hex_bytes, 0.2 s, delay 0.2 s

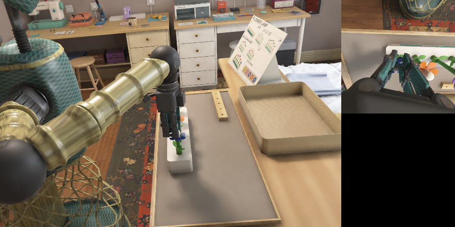R -44 524 830, 0 100 0, 25 0 97, 16. Base. Camera 673, -4 49 87, 100 9 0

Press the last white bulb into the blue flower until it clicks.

8008008067FC8097FDBC5800800800
